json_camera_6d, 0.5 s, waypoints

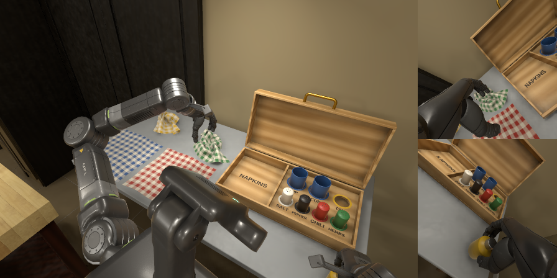R 336 357 607, 2 79 62, 48 -55 69, 38, tips 15 18 124, 24 71 125, 6 70 125, -10 41 58, -21 40 53. L -18 -20 855, 1 79 62, -62 49 -61, 72, tips 15 -3 124, 24 -90 125, 7 -90 125, -10 -41 66, -22 -40 59. Base. Camera 724, -1 -79 -62
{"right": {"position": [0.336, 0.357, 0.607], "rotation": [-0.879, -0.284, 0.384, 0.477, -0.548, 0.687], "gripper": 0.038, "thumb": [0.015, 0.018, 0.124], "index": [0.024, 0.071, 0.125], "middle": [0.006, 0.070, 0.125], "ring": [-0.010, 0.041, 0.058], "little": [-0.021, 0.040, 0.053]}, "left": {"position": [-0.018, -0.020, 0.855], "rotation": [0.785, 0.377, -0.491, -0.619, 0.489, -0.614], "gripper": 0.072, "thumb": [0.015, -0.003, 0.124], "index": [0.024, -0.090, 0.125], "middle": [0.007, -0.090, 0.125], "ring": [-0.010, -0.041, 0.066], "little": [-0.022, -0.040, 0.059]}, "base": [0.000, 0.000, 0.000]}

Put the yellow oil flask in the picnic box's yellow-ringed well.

{"right": {"position": [0.339, 0.287, 0.565], "rotation": [-0.879, -0.283, 0.385, 0.477, -0.548, 0.687], "gripper": 0.023, "thumb": [0.017, 0.042, 0.118], "index": [0.023, 0.059, 0.122], "middle": [0.006, 0.058, 0.121], "ring": [-0.011, 0.042, 0.056], "little": [-0.021, 0.041, 0.051]}, "left": {"position": [-0.018, -0.020, 0.854], "rotation": [0.785, 0.376, -0.492, -0.619, 0.489, -0.614], "gripper": 0.072, "thumb": [0.015, -0.003, 0.124], "index": [0.024, -0.090, 0.125], "middle": [0.007, -0.090, 0.125], "ring": [-0.010, -0.041, 0.066], "little": [-0.021, -0.040, 0.059]}, "base": [0.000, 0.000, 0.000]}
